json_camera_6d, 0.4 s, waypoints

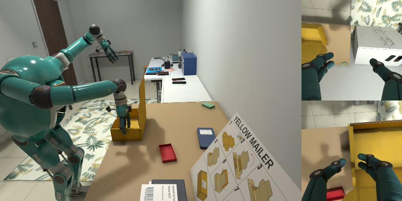R -131 148 901, 8 92 39, 8 -40 91, 29, tips 0 -23 145, 12 23 147, -12 23 147. L -256 -298 1256, 55 78 29, 7 -39 92, 88, tips 0 53 145, 12 -52 146, -12 -52 147. Base. Camera 1357, -7 -92 -39
{"right": {"position": [-0.131, 0.148, 0.901], "rotation": [-0.994, 0.036, 0.108, 0.084, -0.401, 0.912], "gripper": 0.029, "thumb": [0.000, -0.023, 0.145], "index": [0.012, 0.023, 0.147], "middle": [-0.012, 0.023, 0.147]}, "left": {"position": [-0.256, -0.298, 1.256], "rotation": [-0.833, 0.484, 0.267, 0.068, -0.390, 0.918], "gripper": 0.088, "thumb": [0.000, 0.053, 0.145], "index": [0.012, -0.052, 0.146], "middle": [-0.012, -0.052, 0.147]}, "base": [0.000, 0.000, 0.000]}

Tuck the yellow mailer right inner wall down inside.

{"right": {"position": [-0.134, 0.139, 0.882], "rotation": [-0.993, 0.037, 0.109, 0.086, -0.399, 0.913], "gripper": 0.030, "thumb": [0.000, -0.024, 0.145], "index": [0.012, 0.023, 0.147], "middle": [-0.012, 0.023, 0.147]}, "left": {"position": [-0.256, -0.298, 1.256], "rotation": [-0.834, 0.484, 0.266, 0.067, -0.391, 0.918], "gripper": 0.088, "thumb": [0.000, 0.053, 0.145], "index": [0.012, -0.052, 0.147], "middle": [-0.012, -0.052, 0.147]}, "base": [0.000, 0.000, 0.000]}
